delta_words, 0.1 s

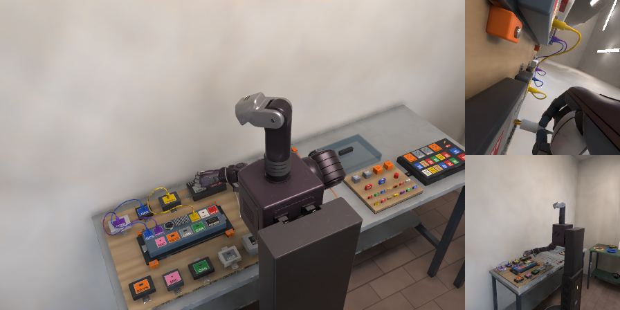R -217 1226 1268, -71 38 59, -69 -19 -70, 0, tips 12 32 91, 16 45 92, 6 38 53, -9 36 47, -18 35 42. Base. Camera 1311, -4 65 75, 100 6 0

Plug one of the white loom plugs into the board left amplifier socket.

R up 7 tipaway 0t504512493i502488493r500500500l500500500 B500500500
